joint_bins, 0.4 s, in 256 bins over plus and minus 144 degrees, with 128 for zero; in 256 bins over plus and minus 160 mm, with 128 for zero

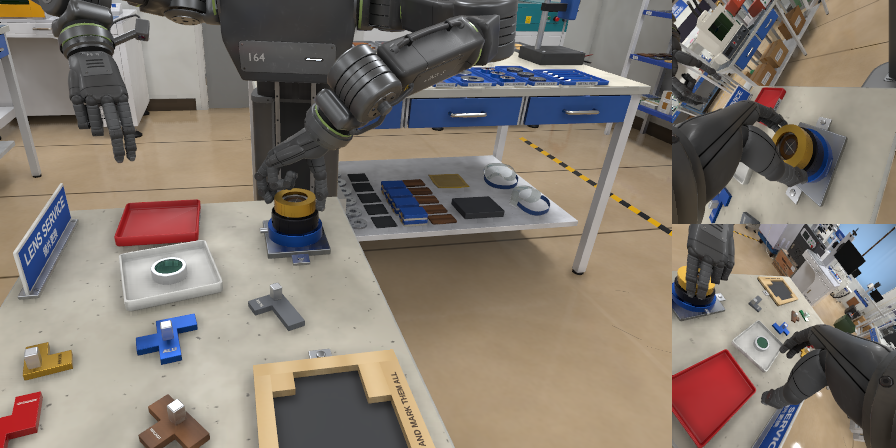R joints 114 54 -115 107 -95 46 -153, 552 -181 147, 0 0 -100, 87 50 0, 58, tips 13 4 105, 20 74 106, 5 75 105, -8 34 55, -18 33 50. L joints 90 27 -99 74 128 -67 -73, 534 49 68, 0 0 -100, 33 94 0, 64, tips 12 -1 105, 20 -78 106, 5 -78 106, -8 -34 55, -18 -33 50. Torso joints 655. Base. Camera 1191 106 381, -88 0 -47, -1 100 3

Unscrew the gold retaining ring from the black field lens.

128 128 128 128 128 128 128 184 128 128 128 128 128 128 128 128 128 128 128 128 128 128 128 130 125 124 125 132 125 120 124 128 127 128 128 139 128 128 137 128 128 128 128 128 128 128 126 128 128 128
